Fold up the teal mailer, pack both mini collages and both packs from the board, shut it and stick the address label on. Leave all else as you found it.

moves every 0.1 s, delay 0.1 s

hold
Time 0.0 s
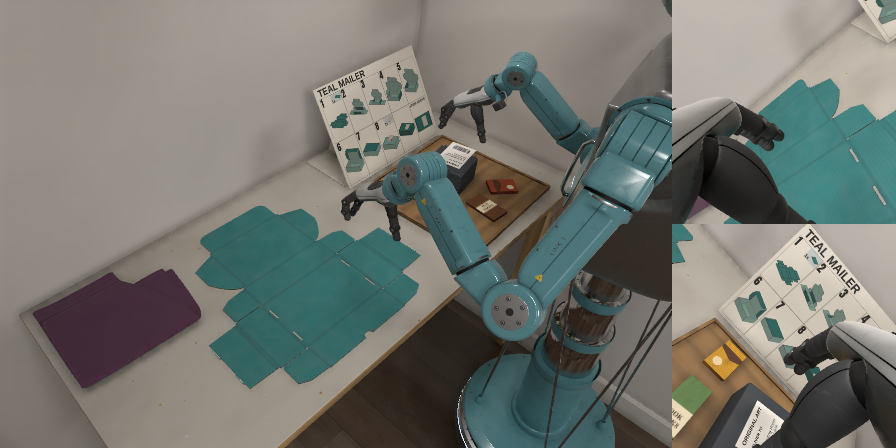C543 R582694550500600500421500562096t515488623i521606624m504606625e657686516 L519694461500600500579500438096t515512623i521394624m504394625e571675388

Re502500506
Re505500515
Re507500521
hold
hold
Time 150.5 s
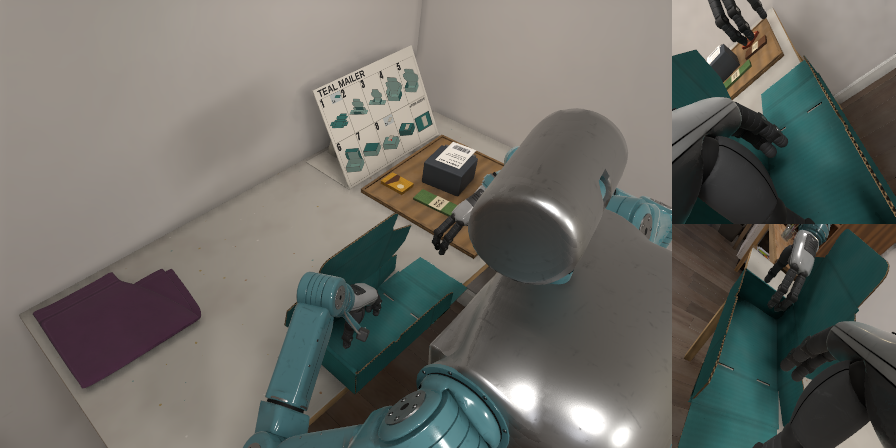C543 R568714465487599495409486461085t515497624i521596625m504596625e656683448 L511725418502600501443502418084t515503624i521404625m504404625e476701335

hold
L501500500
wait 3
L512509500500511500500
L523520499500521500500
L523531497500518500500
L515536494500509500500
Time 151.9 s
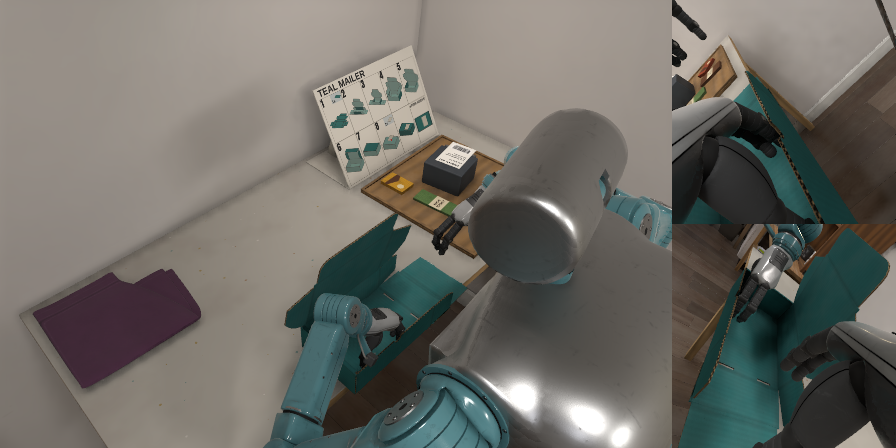C543 R568714465487599495409486461085t515497624i521596625m504596625e656683448 L523739413502600501426502433084t515503625i521404625m504404625e481705332

L500501499500499500500
L485503509500493500500
L472506518500486500500
L470511518500485500500
L477513514500489500500
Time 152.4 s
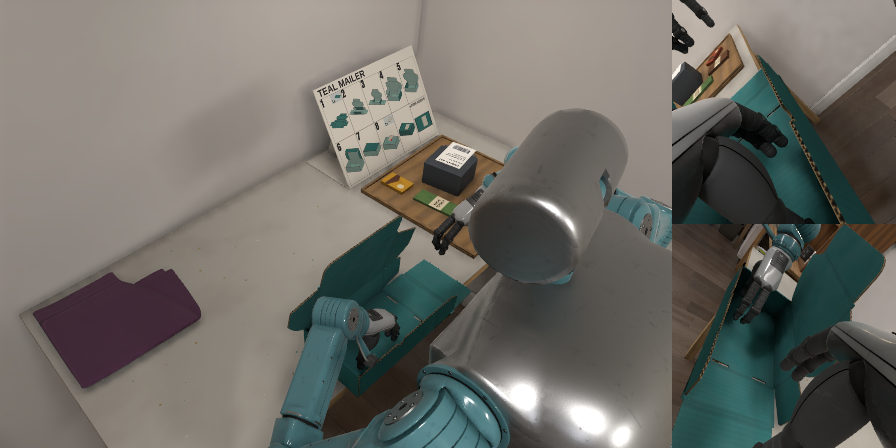C543 R568714465487599495409486461085t515497624i521596625m504596625e656683448 L517741417502600501435501424084t515503625i521404625m504404625e481705332

L487510508500494501500
hold
hold
L500500499
hold
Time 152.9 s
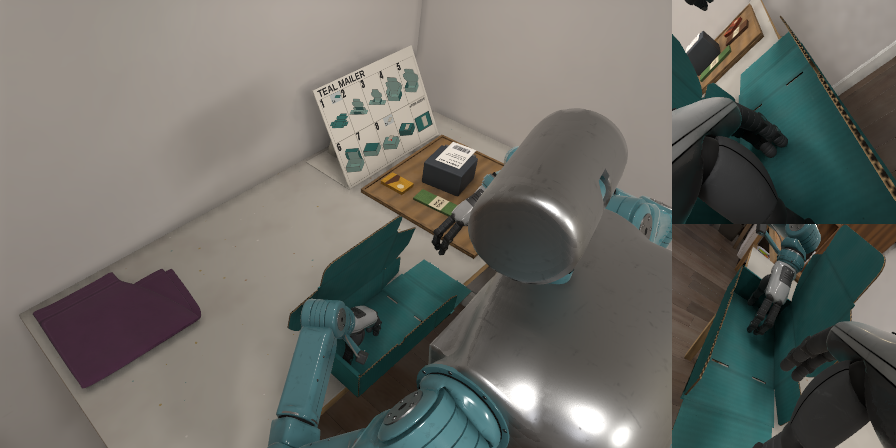C543 R568714465487599495409486461085t515497624i521596625m504596625e656683448 L512744419501600501441501419084t515503625i521404625m504404625e481705332

L500503499
L500508499
L500512499
L500513499
L499514498
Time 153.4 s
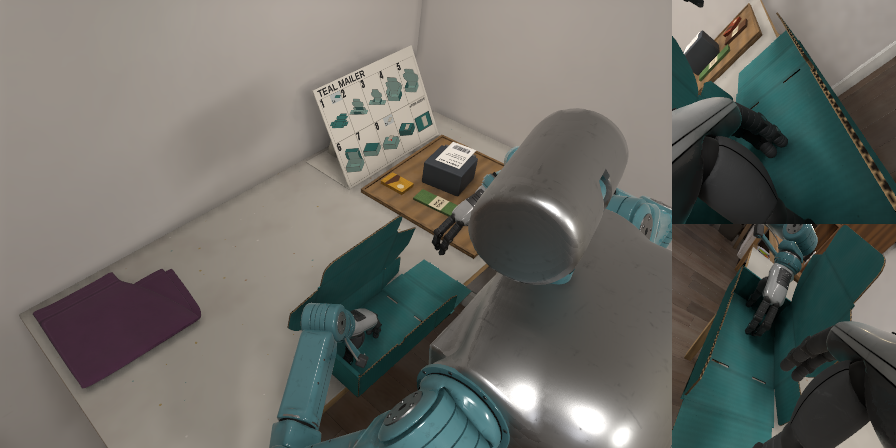C543 R568714465487599495409486461085t515497624i521596625m504596625e656683448 L512746420501600502441502419085t515504624i521404625m504406625e482706332

Lt501498500m500498500
L498514497m500497501
Lt501496501m500496501
hold
Lt500495501m499495501
Rt517507501i500508498m500504500
Rt545535495i502521493m500514499 Lt500495501m499495502
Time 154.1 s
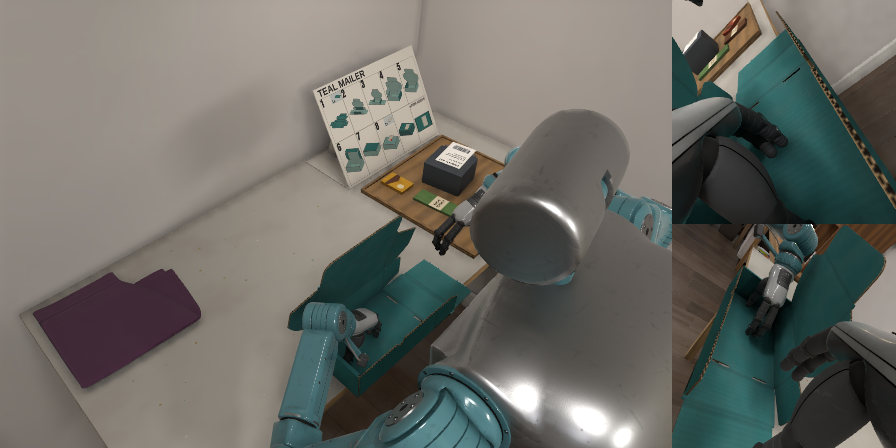C543 R568714465487599495409486461085t519498625i521598625m504597625e656683448 L512746420500600501441501419085t515505624i521404625m504406624e482706332

Rt556563478i504533484m500533494 Lt500494501m499494502
Rt536580460i505535476m501548480
Rt498574455i503525480m501534484
Rm501517488 Lt500494501m499493501
Rt483522485i501505495m500508492
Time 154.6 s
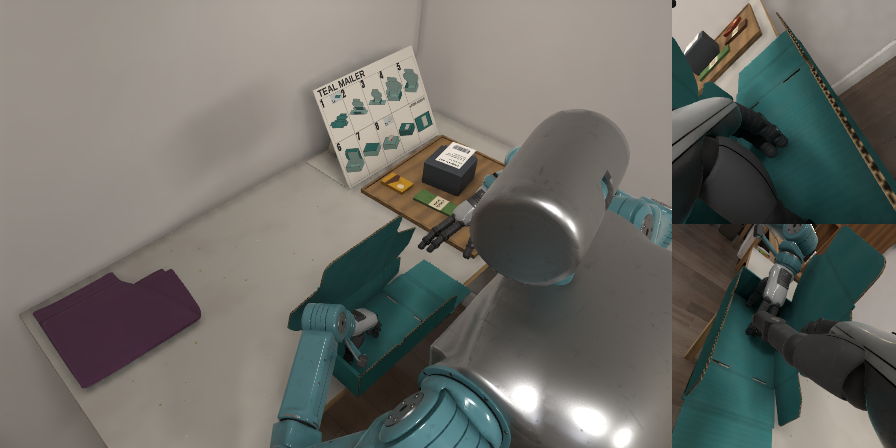C543 R568714465487599495409486461034t566596579i526642599m505647608e656683448 L512746420501600502441502419085t515504624i521404625m504405625e481706332

Rt493507496
R496501502t495504498m500504496 Lt500493501
R484503502500502500500t496501501 Lm499492501
R472504503500503500500t497501500
R471504510
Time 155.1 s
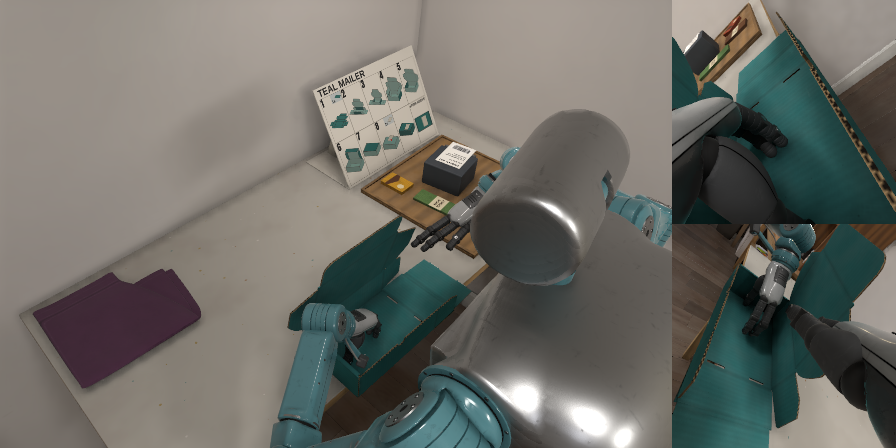C543 R564714465487599495408486462030t556604575i527643597m505653602e655683449 L512746420500600502441502419085t515504624i521404625m504405625e481706332

R476503518500501500500 Lt500493501m498492501
R479503522
R479503522 Lm498492501
R479503521m498500500
R481503520 Lt501493501
